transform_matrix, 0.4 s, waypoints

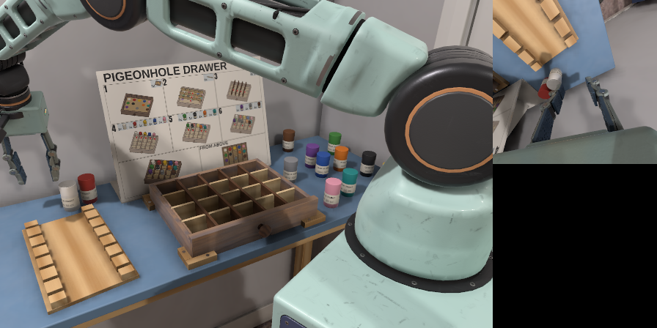R 762 103 102, 25 -15 -96, 54 84 1, 52. Camera -44 377 489, 57 -69 -44, -76 -65 2
matrix: -0.803 0.542 0.247 0.762 0.521 0.840 -0.148 0.103 -0.288 0.010 -0.958 0.102; gripper: 0.052

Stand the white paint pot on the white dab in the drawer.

matrix: -0.457 0.882 0.110 0.736 0.857 0.471 -0.208 0.062 -0.236 -0.001 -0.972 0.100
